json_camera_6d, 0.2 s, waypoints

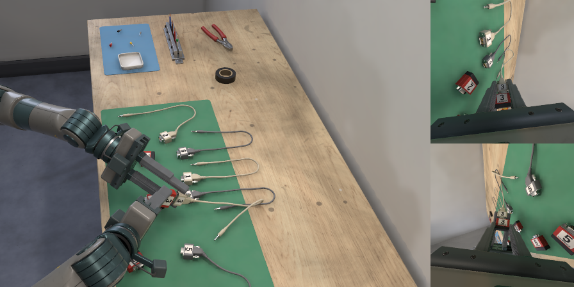R -116 120 1103, 28 -31 91, -50 76 42, 39. L -81 112 1150, 83 56 -5, 49 -77 -41, 30. Camera 908, 4 -75 -66
{"right": {"position": [-0.116, 0.120, 1.103], "rotation": [0.820, 0.568, -0.062, -0.496, 0.761, 0.418], "gripper": 0.039}, "left": {"position": [-0.081, 0.112, 1.150], "rotation": [0.271, -0.313, 0.910, 0.494, -0.766, -0.410], "gripper": 0.030}}

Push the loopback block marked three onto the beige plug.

{"right": {"position": [-0.113, 0.121, 1.106], "rotation": [0.815, 0.575, -0.074, -0.498, 0.759, 0.419], "gripper": 0.029}, "left": {"position": [-0.076, 0.114, 1.152], "rotation": [0.284, -0.306, 0.909, 0.493, -0.767, -0.412], "gripper": 0.000}}
